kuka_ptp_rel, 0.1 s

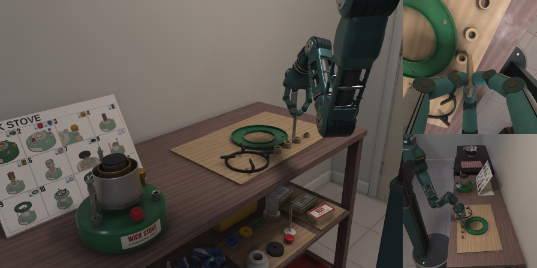R joints 41 12 124 23 -100 156, 391 -215 147, 2 0 -100, -99 10 -2, 7, tips 0 -12 152, 10 6 152, -10 6 152. Torso joints 764. Base. Camera -282 750 557, 72 -57 -39, -64 -77 -6

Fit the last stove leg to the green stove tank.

PTP_REL {A1 -0.60, A2 -1.77, A3 2.48, A4 2.37, A5 1.30, A6 -1.33}
GRIP(0.0)
